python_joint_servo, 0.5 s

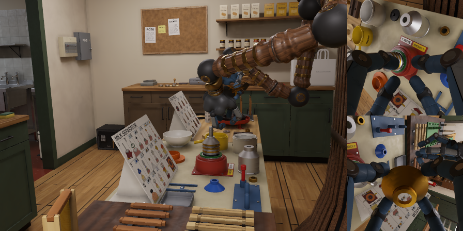R joints -74 3 68 127 56 -109 -11, 476 46 1145, -2 82 -57, 70 42 58, 74, tips 0 -47 179, 47 1 178, 1 46 178, -46 0 179. L joints 83 74 -114 112 109 -64 -8, 471 279 1058, -15 -66 -74, -91 39 -16, 34, tips 0 28 177, 26 0 175, 0 -26 176, -25 0 176. Torso joints 553. Base. Camera 382 1612 1337, 22 -96 -19, -98 -22 -3
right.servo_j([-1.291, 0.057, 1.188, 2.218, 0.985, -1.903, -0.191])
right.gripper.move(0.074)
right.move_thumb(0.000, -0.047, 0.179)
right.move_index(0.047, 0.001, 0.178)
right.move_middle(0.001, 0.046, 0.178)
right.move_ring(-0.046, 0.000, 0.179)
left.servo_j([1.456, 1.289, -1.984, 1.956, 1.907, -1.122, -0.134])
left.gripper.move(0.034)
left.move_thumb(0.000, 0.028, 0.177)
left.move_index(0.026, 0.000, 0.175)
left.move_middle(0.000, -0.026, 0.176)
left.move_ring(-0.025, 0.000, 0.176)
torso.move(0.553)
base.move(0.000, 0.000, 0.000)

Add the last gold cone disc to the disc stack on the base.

right.servo_j([-1.049, 0.132, 0.890, 2.210, 0.793, -2.007, -0.194])
right.gripper.move(0.059)
right.move_thumb(0.000, -0.041, 0.177)
right.move_index(0.038, 0.000, 0.176)
right.move_middle(0.000, 0.040, 0.176)
right.move_ring(-0.038, -0.001, 0.176)
left.servo_j([1.421, 1.340, -2.009, 1.960, 1.787, -1.099, -0.120])
left.gripper.move(0.046)
left.move_thumb(0.000, 0.033, 0.179)
left.move_index(0.032, 0.000, 0.179)
left.move_middle(0.000, -0.033, 0.179)
left.move_ring(-0.033, 0.000, 0.179)
